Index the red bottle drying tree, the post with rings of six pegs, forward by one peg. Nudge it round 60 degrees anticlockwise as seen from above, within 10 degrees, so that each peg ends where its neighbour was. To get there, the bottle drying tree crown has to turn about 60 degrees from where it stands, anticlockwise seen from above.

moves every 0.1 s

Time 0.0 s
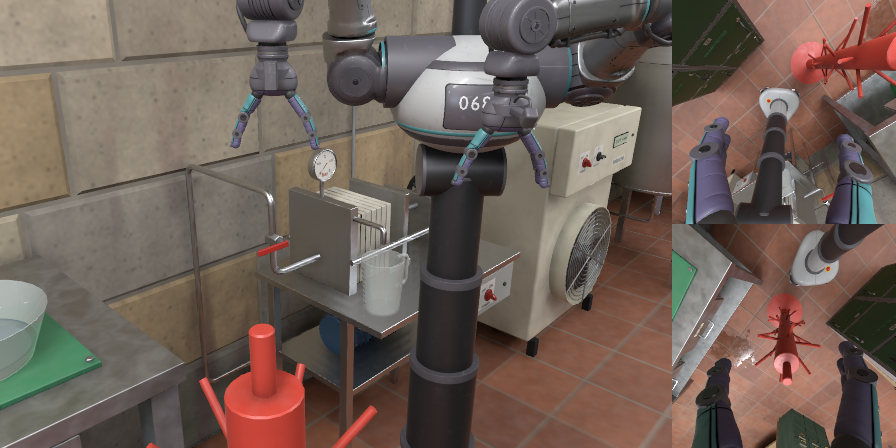C521 R476545434500600500600500501083t500450596i508549597m492549597e496475478 L543553419500600500400500499083t500550596i508451597m492451597e594505442

hold
R501505498
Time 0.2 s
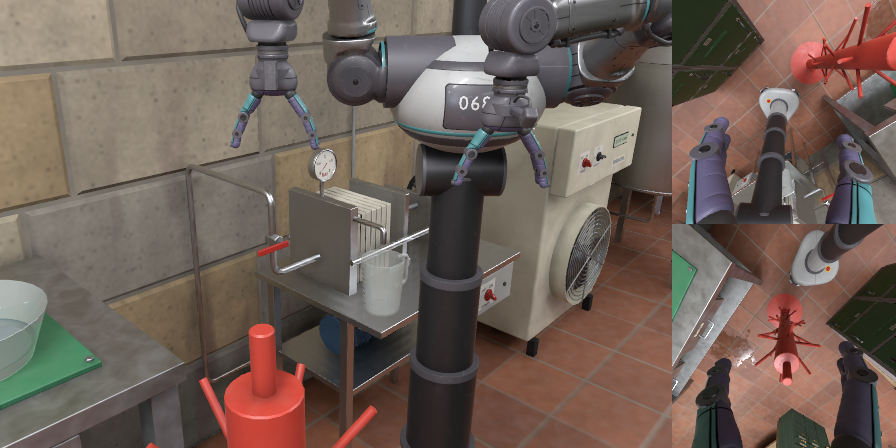C521 R476546434500600500600500501083t500450596i508549597m492549597e496475478 L543553419500600500400500499083t500550596i508451597m492451597e594505442

R503514495498501501500
R505527490496501502500
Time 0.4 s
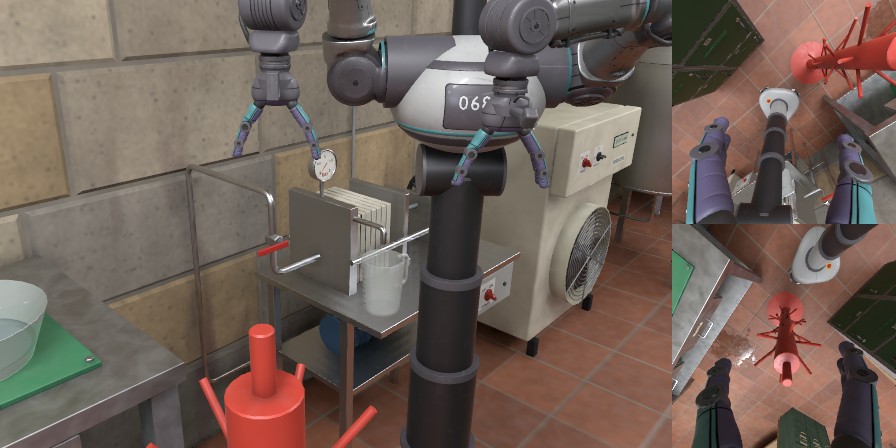C521 R477550432499600498600501500083t500450596i508549597m492549597e496475476 L543553419500600500400500499083t500550596i508451597m492451597e594505442

R506539485495502502500
R507546482495502502500
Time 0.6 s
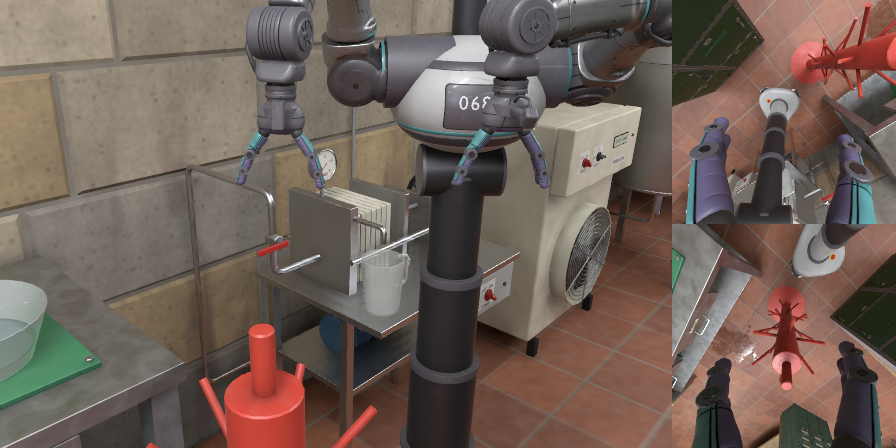C521 R478559428497600494600502499083t500450596i508549597m492549597e495477470 L543553419500600500400500499083t500550596i508451597m492451597e594505442

R508550481494502503500
R508552482494502503500
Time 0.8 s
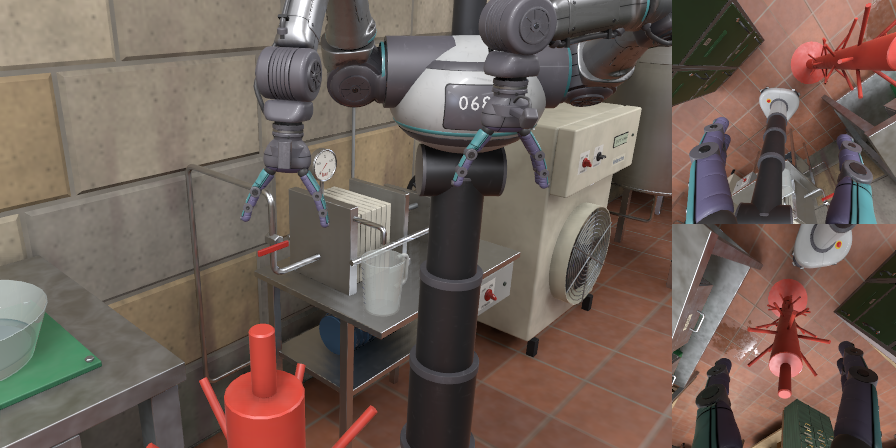C521 R480570424495599490600505497083t500450596i508549597m492549597e495482462 L543553419500600500400500499083t500550596i508451597m492451597e594505442

R507552483494503503500
R506553483494503503500
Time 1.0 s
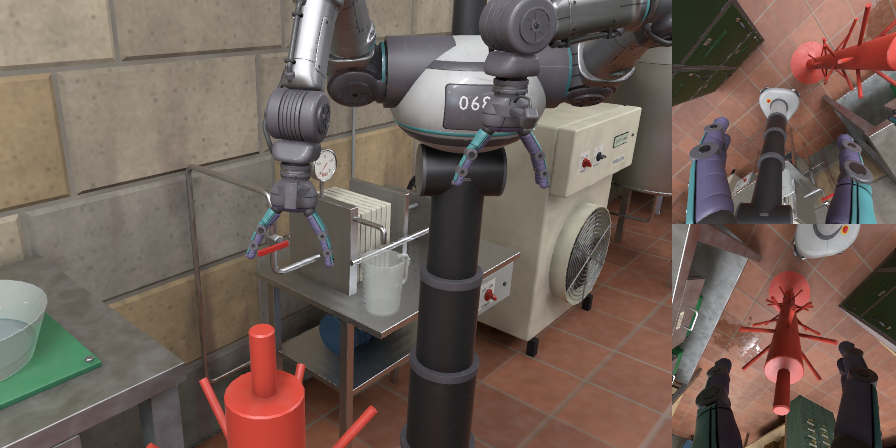C521 R481582420492599486600507495083t500450596i508549597m492549597e494489454 L543553419500600500400500499083t500550596i508451597m492451597e594505442

R506553484493502503500
R504552486493502503500
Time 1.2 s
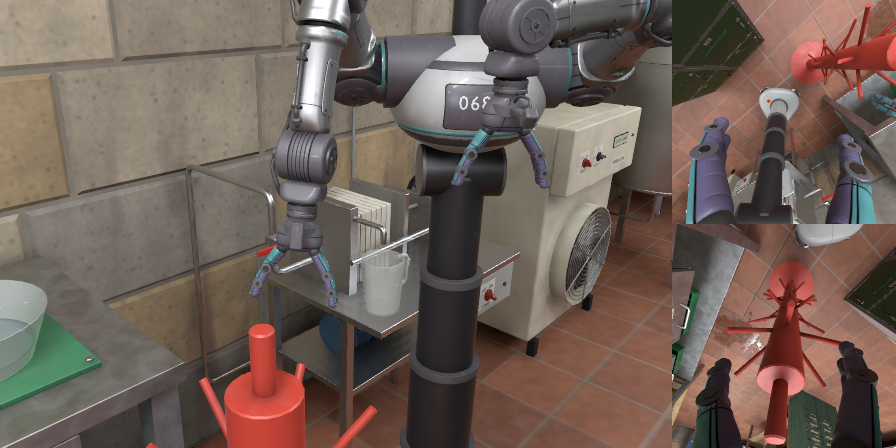C521 R483593417490598482599509493083t500450596i508549597m492549597e495497446 L543553419500600500400500499083t500550596i508451597m492451597e594505442

R503551488494502502500
R501543491495502502500
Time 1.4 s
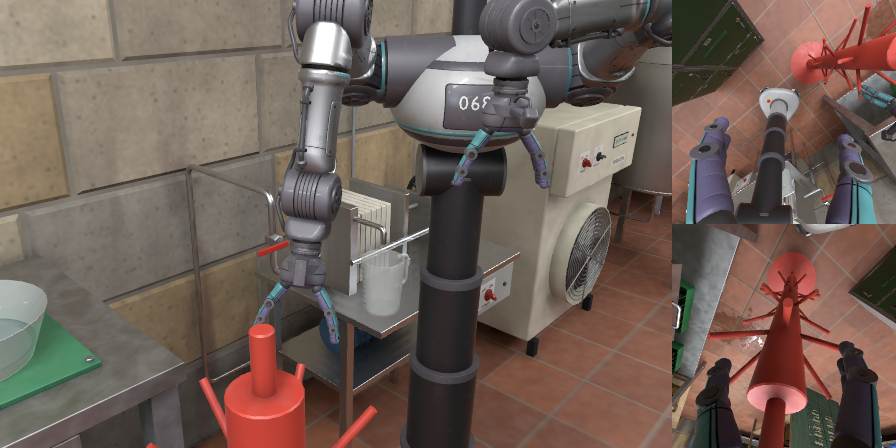C521 R483604414488597478599510491083t500450596i508549597m492549597e495507440 L543553419500600500400500499083t500550596i508451597m492451597e594505442

R500531494496501502500
R500518497
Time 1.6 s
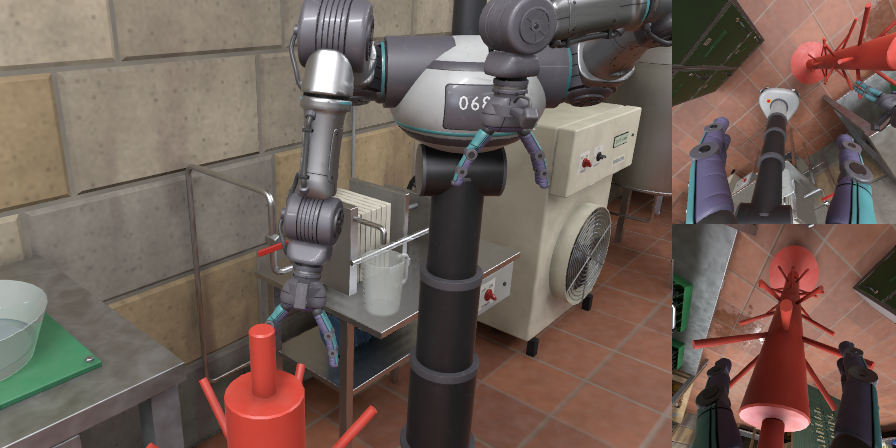C521 R483610413487596475599511490083t500450596i508549597m492549597e495514438 L543553419500600500400500499083t500550596i508451597m492451597e594505442

hold
hold
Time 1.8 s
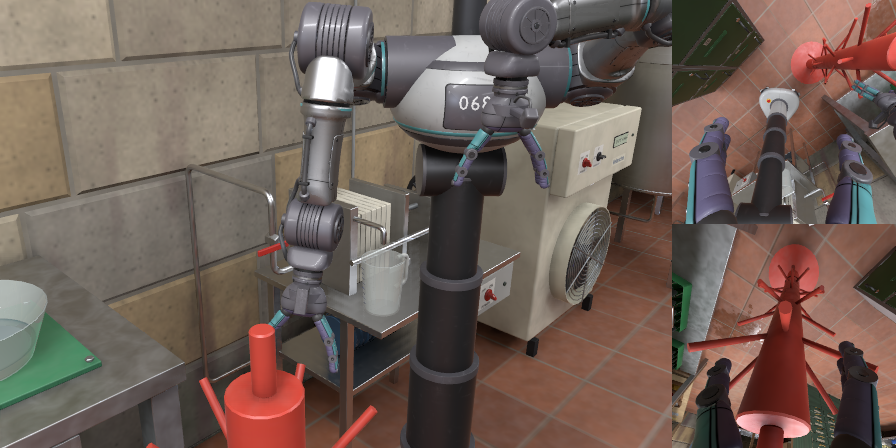C521 R483611413487596475599511490083t500450596i508549597m492549597e495516437 L543553419500600500400500499083t500550596i508451597m492451597e594505442

hold
hold
R499507499500501500500
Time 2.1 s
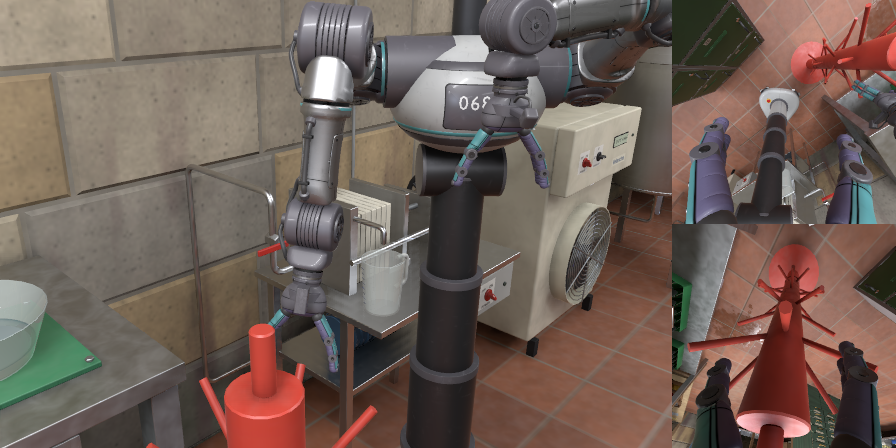C521 R483611413487596475599511490083t500450596i508549597m492549597e495516437 L543553419500600500400500499083t500550596i508451597m492451597e594505442

R499516498
R498524497
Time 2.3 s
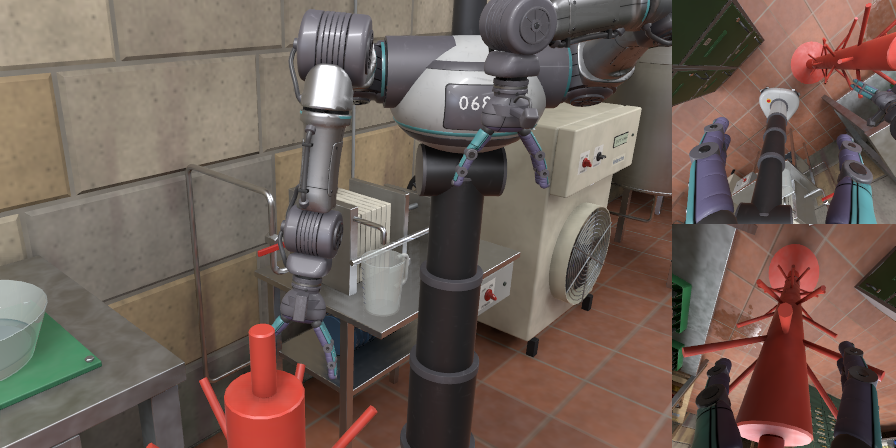C521 R483613413486596475599511489083t500450596i508549597m492549597e495519436 L543553419500600500400500499083t500550596i508451597m492451597e594505442

R496528497
R494527499
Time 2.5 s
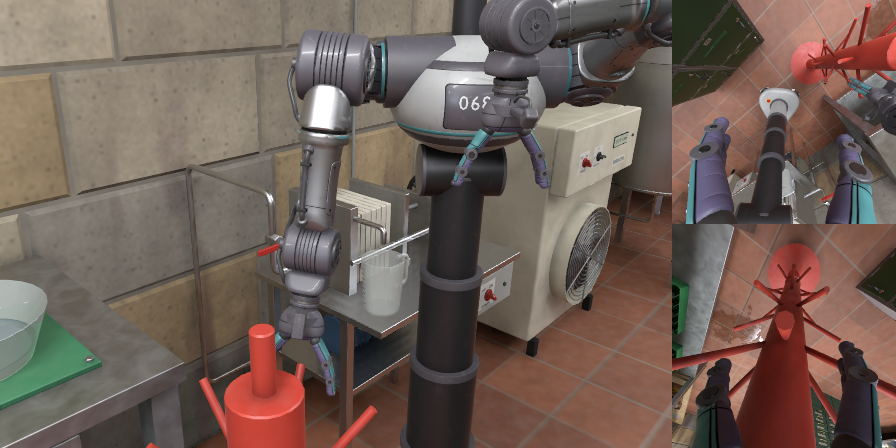C521 R482620412486596475599511489083t500450596i508549597m492549597e494525435 L543553419500600500400500499083t500550596i508451597m492451597e594505442

R491522502
R488515506
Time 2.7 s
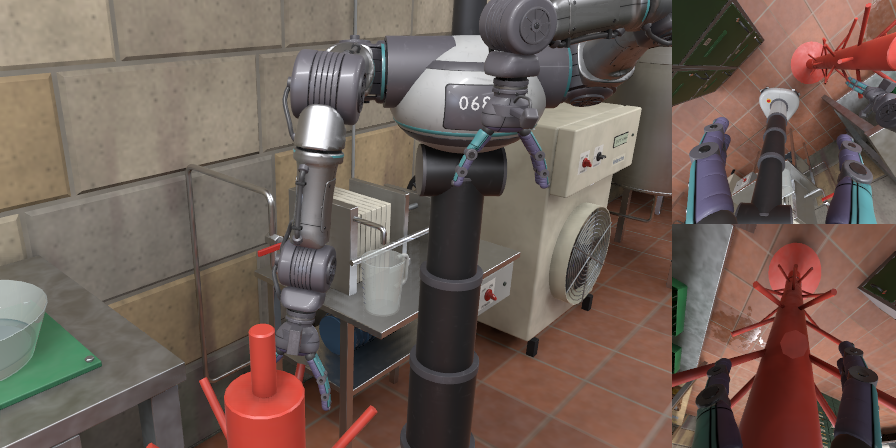C521 R481624412486596476599511489083t500450596i508549597m492549597e492530435 L543553419500600500400500499083t500550596i508451597m492451597e594505442

R485507508
R481502509
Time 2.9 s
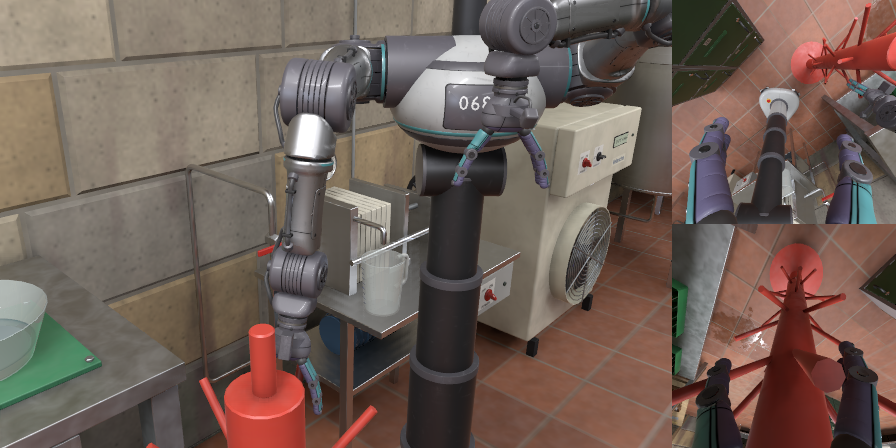C521 R477627414486596475599511489083t500450596i508549597m492549597e489532436 L543553419500600500400500499083t500550596i508451597m492451597e594505442

R478500509
R475500508
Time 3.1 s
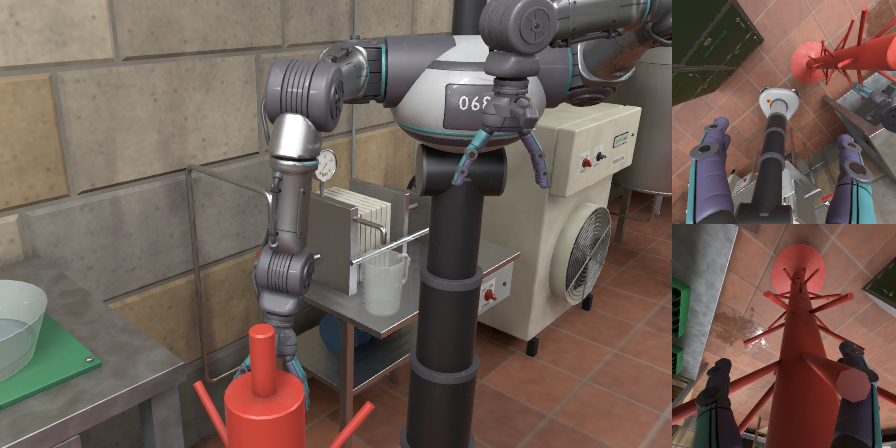C521 R472627415486596475599511489083t500450596i508549597m492549597e485532437 L543553419500600500400500499083t500550596i508451597m492451597e594505442

R474500506
R473499504
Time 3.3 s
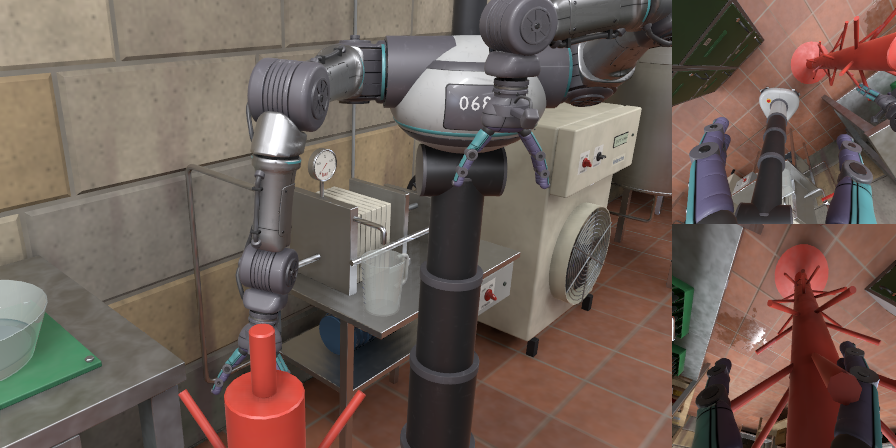C521 R467627416486596476599511489083t500450596i508550597m492549597e480532439 L543553418500600500400500499083t500550596i508451597m492451597e594505442

R472499501
R473500498
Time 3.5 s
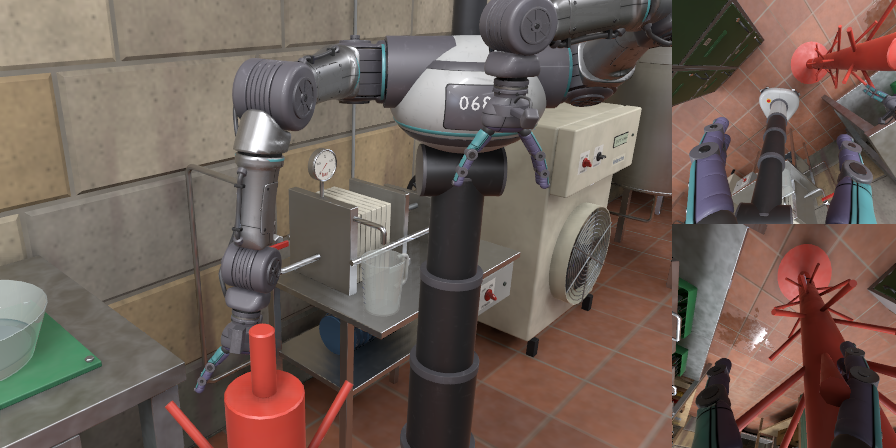C521 R461627416486596476599511489083t500450596i508550596m492549597e475532441 L543553419500600500400500499083t500550596i508451597m492451597e594505442

R474500495
R476500493
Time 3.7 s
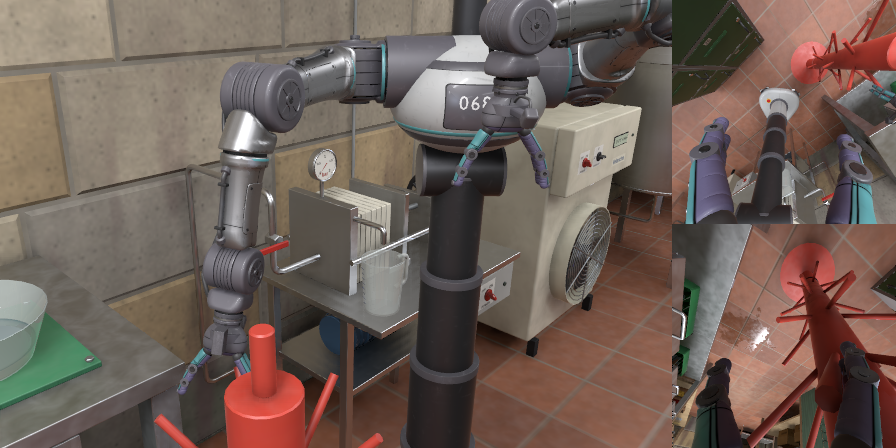C521 R457627416486596476599511489083t500450596i508550596m492550596e471534443 L543553419500600500400500499083t500550596i508451597m492451597e594505442

R479500492
R484499492m500496502
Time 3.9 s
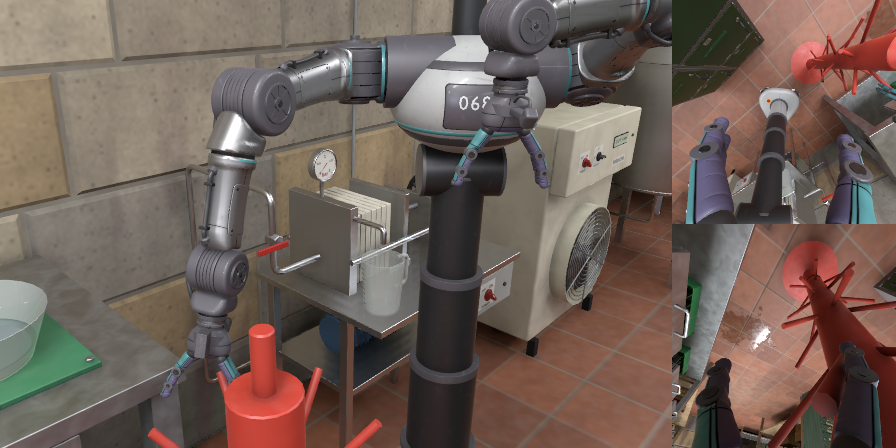C521 R452627414487596476599511489083t500450596i508549597m492553595e468536445 L543553419500600500400500499083t500550596i508451597m492451597e594505442

R489499493
R495500496m500495502
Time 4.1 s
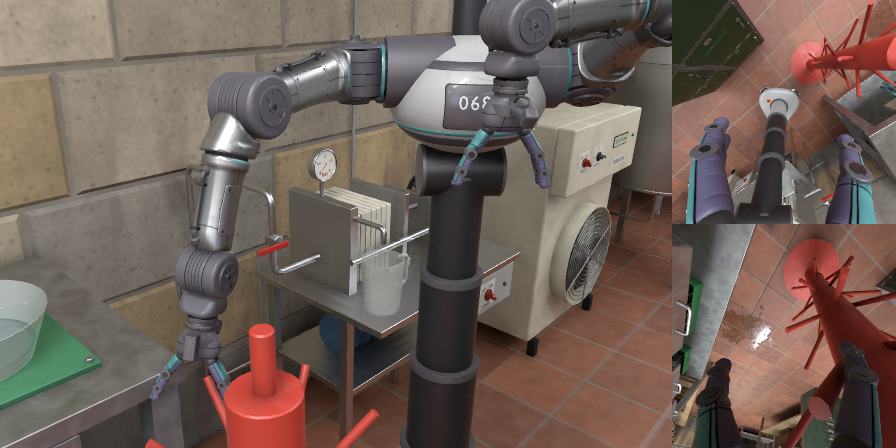C521 R448627412487596476599511489083t500450596i508549597m492552596e467537446 L543553419500600500400500499083t500550596i508451597m492451597e594505442

Rm500494502
hold
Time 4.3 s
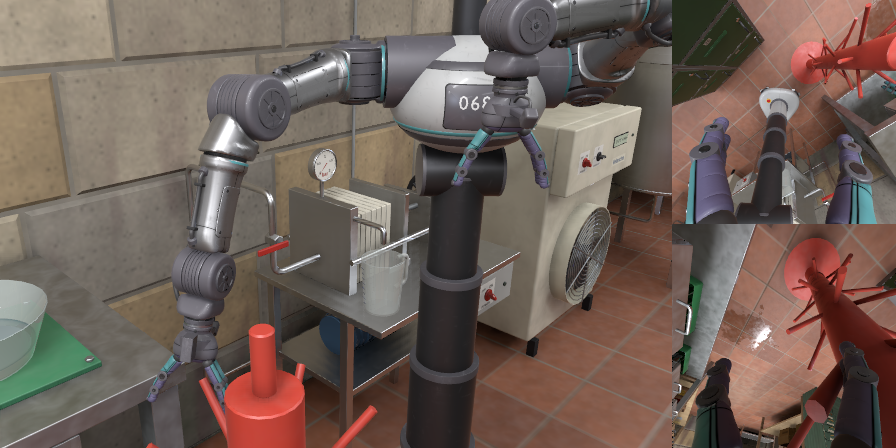C521 R448627412486596475599511489083t500450596i508549597m492551596e467537446 L543553419500600500400500499083t500550596i508451597m492451597e594505442

hold
R505498504
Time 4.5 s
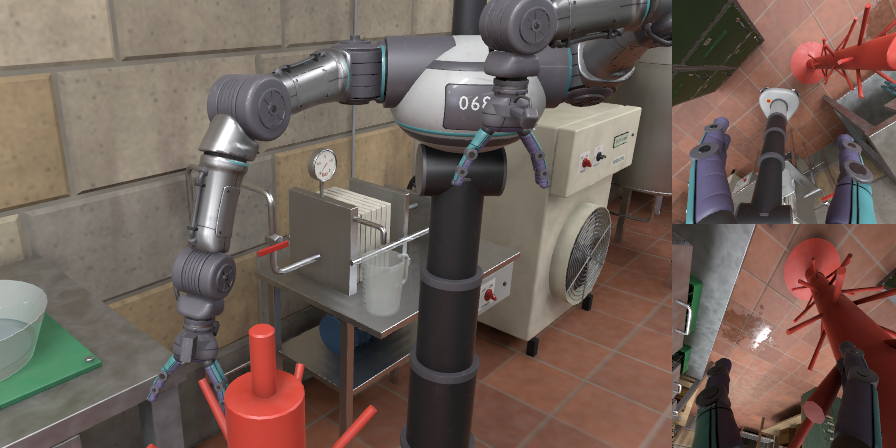C521 R448627412486596475599511489083t500450596i508549597m492549597e467537446 L543553419500600500400500499083t500550596i508451597m492451597e594505442

R511494510m500497501
R513483515m500501500
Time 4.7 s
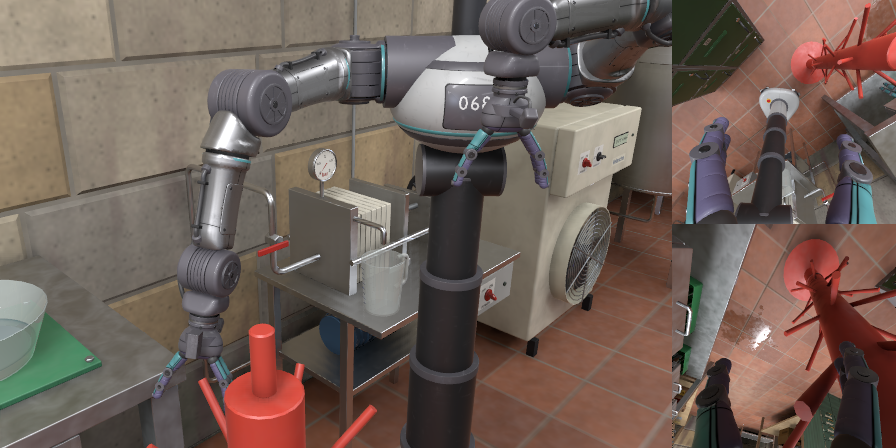C521 R449627413487596475599511489083t500450596i508549597m492547597e468535445 L543553419500600500400500499083t500550596i508451597m492451597e594505442

R512472518
R508463519m500503499
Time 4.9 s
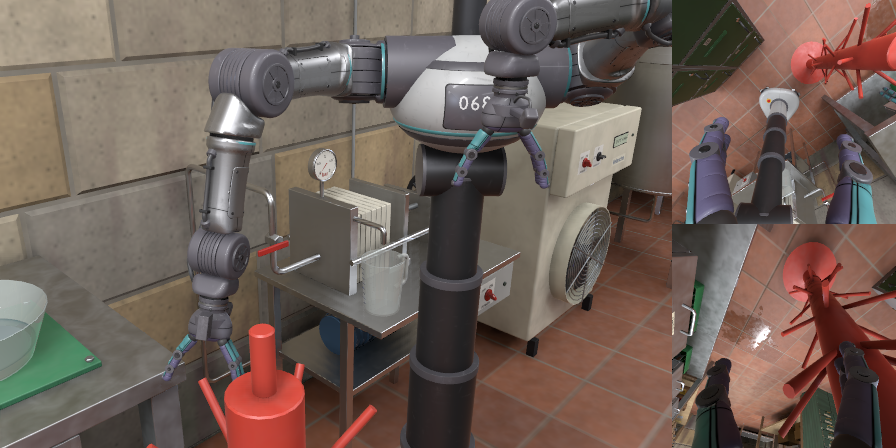C521 R453620418486596475599511489083t500450596i508549597m492548597e469527445 L543553419500600500400500499083t500550596i508451597m492451597e594505442

R503458518
R500458515
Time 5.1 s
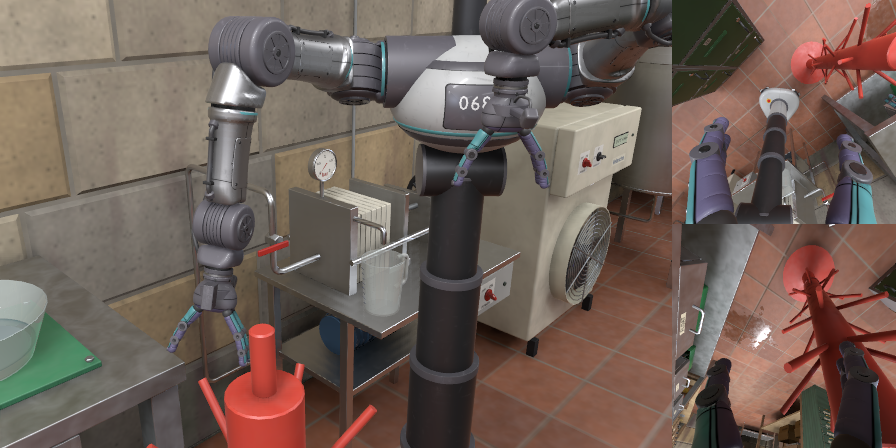C521 R453611421486596475599511489083t500450596i508549597m492549597e469517447 L543553419500600500400500499083t500550596i508451597m492451597e594505442

R499461513
R499470510
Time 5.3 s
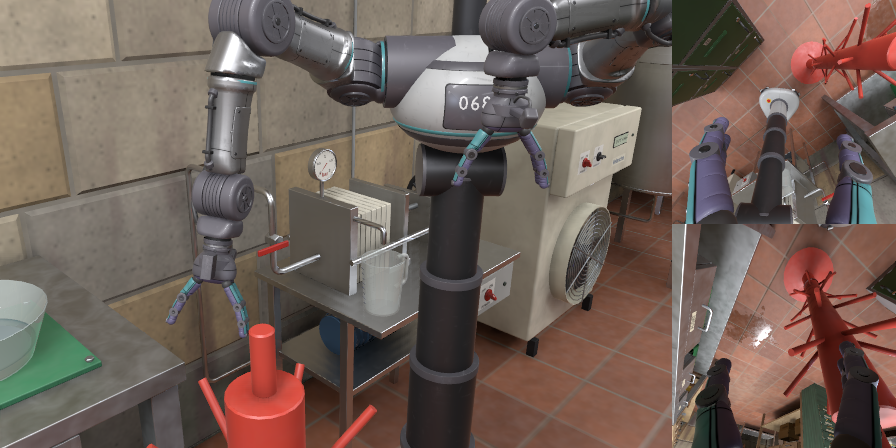C521 R453603424486596475599511489083t500450596i508549597m492549597e469509450 L543553419500600500400500499083t500550596i508451597m492451597e594505442

R500480506
R500490503
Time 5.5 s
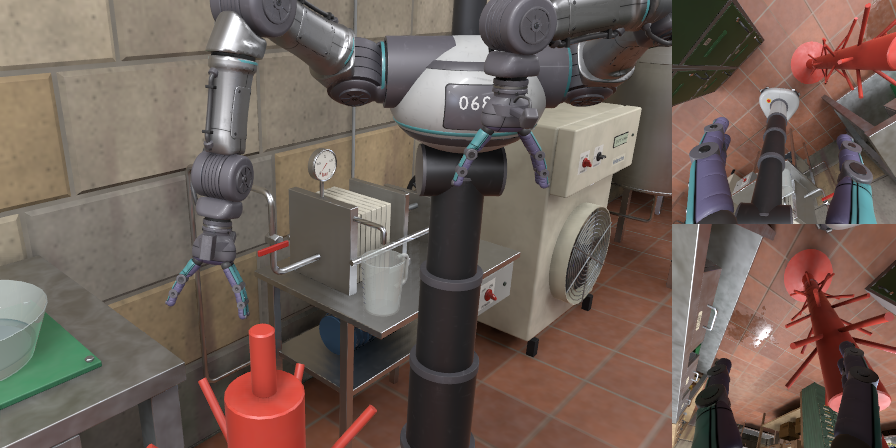C521 R453598426487596475599511489083t500450596i508549597m492549597e469505453 L543553419500600500400500499083t500550596i508451597m492451597e594505442

R500496501
hold
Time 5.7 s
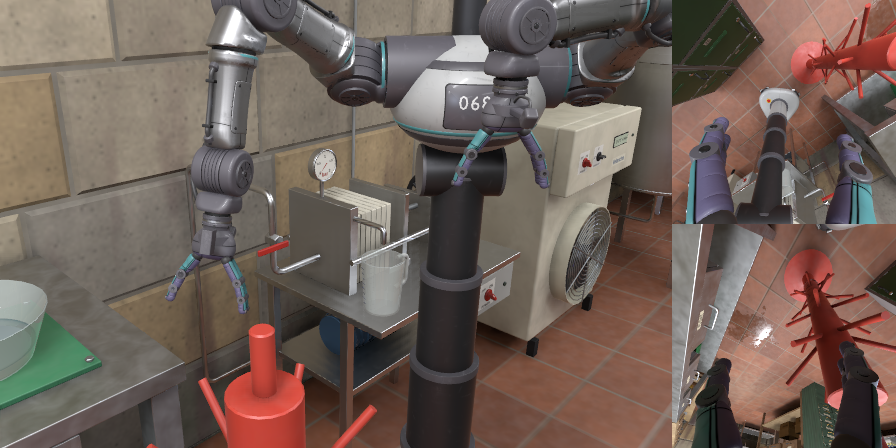C521 R453597426486596475599511489083t500450596i508549597m492549597e469504453 L543553419500600500400500499083t500550596i508451597m492451597e594505442

hold
hold
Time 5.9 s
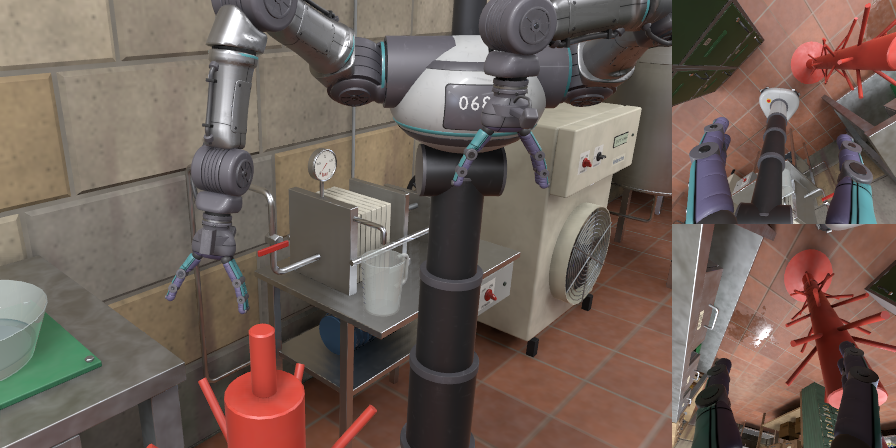C521 R453597426486596475599511489083t500450596i508549597m492549597e469504453 L543553419500600500400500499083t500550596i508451597m492451597e594505442

hold
hold
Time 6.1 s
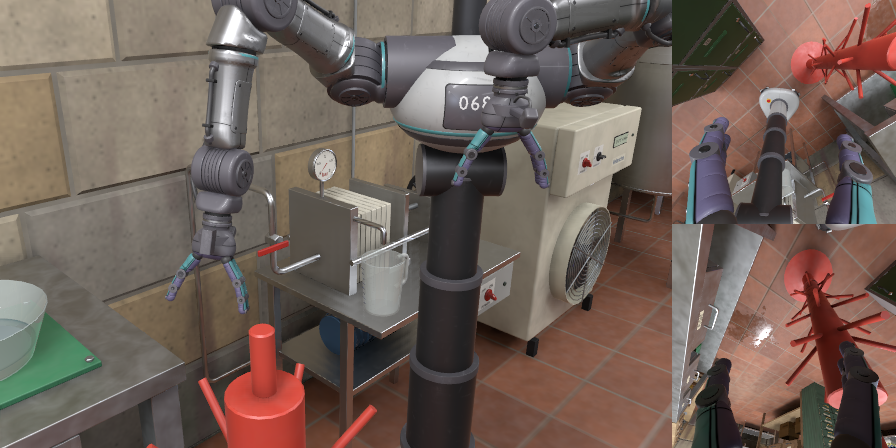C521 R453597426486596475599511489083t500450596i508549597m492549597e469504453 L543553419500600500400500499083t500550596i508451597m492451597e594505442

hold
hold
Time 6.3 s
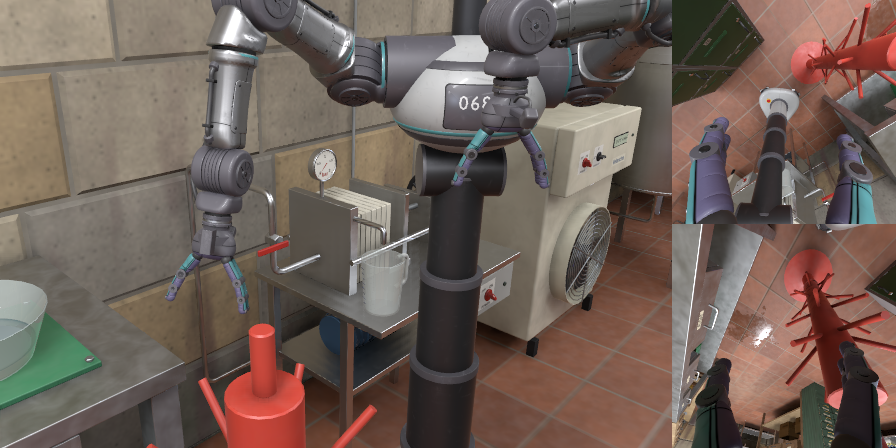C521 R453597426486596475599511489083t500450596i508549597m492549597e469504453 L543553419500600500400500499083t500550596i508451597m492451597e594505442

hold
hold
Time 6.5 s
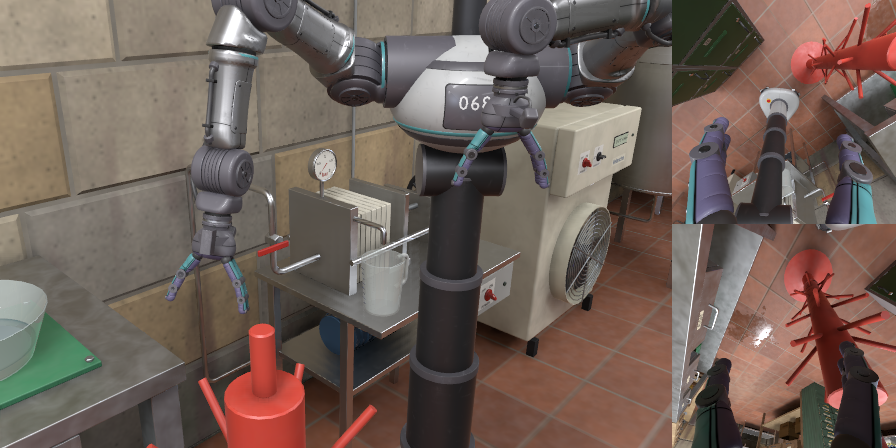C521 R453597426486596475599511489083t500450596i508549597m492549597e469504453 L543553419500600500400500499083t500550596i508451597m492451597e594505442

done
